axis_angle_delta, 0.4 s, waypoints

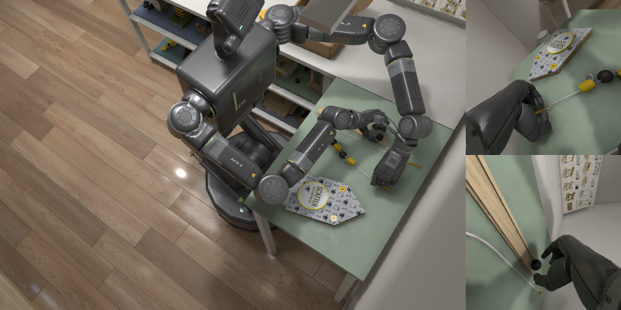R 457 221 33, 66 6 -75, -9 100 0, 22, tips 15 21 124, 15 73 126, 7 44 74, -10 40 66, -21 39 59. L 543 95 22, 0 0 -100, -4 100 0, 6, tips 17 -32 106, 18 -62 108, 7 -44 74, -10 -40 66, -21 -39 60. Base. Camera 674 -471 1283, -40 23 -89, 73 66 -16

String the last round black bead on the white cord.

right position: 0.0 0.0 -1.2; rotation: 0.81 -0.06 0.58 0.1; thumb: 0.0 0.0 0.0; index: 0.0 -0.1 0.0; middle: 0.0 0.0 0.0; ring: 0.0 0.0 0.0; little: 0.0 0.0 0.0
left position: -0.3 -0.9 -2.9; rotation: -0.03 -0.07 1.00 3.6; gripper: 0.6; index: -0.1 -0.1 0.0; middle: 0.0 0.0 0.0; ring: 0.0 0.0 -0.1; little: 0.0 0.0 0.0
base: 0.0 0.0 0.0
